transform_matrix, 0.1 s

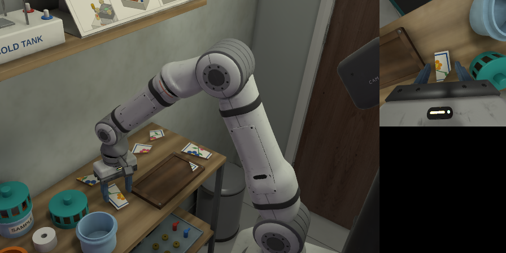R 525 -27 860, 1 1 -100, 51 86 1, 61. Camera 61 656 1643, 29 -78 -56, -93 -37 5
matrix: -0.859 0.513 0.006 0.525 0.513 0.859 0.006 -0.027 -0.002 0.009 -1.000 0.860; gripper: 0.061

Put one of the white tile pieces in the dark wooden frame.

matrix: -0.859 0.513 0.006 0.527 0.513 0.859 0.006 -0.028 -0.002 0.009 -1.000 0.857
